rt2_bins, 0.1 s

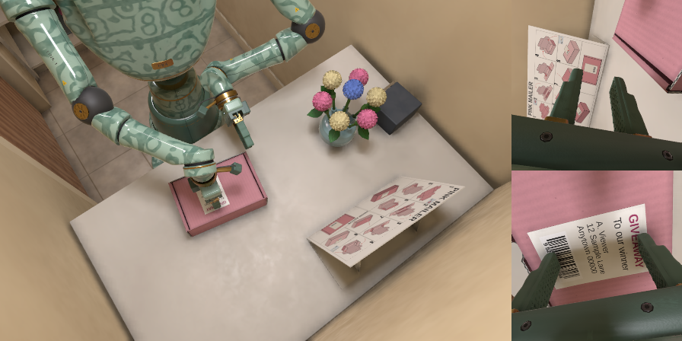R 492 29 90, 3 1 -100, 99 10 3, 83. L 408 168 152, 93 17 -32, -31 -7 -95, 30. Base. Camera 854 64 1148, -34 9 -94, 30 96 -1

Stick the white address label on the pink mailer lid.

0 128 129 128 129 129 128 51 128 128 128 128 128 128 185 128 128 128
